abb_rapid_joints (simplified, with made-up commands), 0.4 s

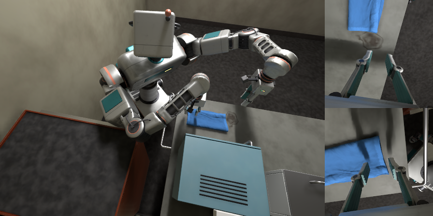R joints 122 6 -70 97 -133 138 88, 508 28 955, 4 3 -100, -72 -69 -5, 50. L joints 147 33 -95 76 -120 141 -145, 643 258 1069, 0 0 -100, -69 72 0, 36. Torso joints 127. Camera 737 -351 1723, -39 29 -87, 56 83 2
T_ROB_R: MoveAbsJ [122.4,5.9,-69.8,97.1,-133.2,137.7,87.7], v10, fine, tool0;
T_ROB_R: g_MoveTo 50.1;
T_ROB_L: MoveAbsJ [147.2,33.4,-94.8,76.2,-120.3,140.6,-144.9], v10, fine, tool0;
T_ROB_L: g_MoveTo 36.0;
Set_torso [127.1];

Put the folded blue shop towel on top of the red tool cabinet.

T_ROB_R: MoveAbsJ [118.3,6.7,-71.4,99.2,-135.1,134.7,89.7], v100, fine, tool0;
T_ROB_L: MoveAbsJ [147.2,33.4,-94.9,76.2,-120.3,140.6,-145.0], v10, fine, tool0;
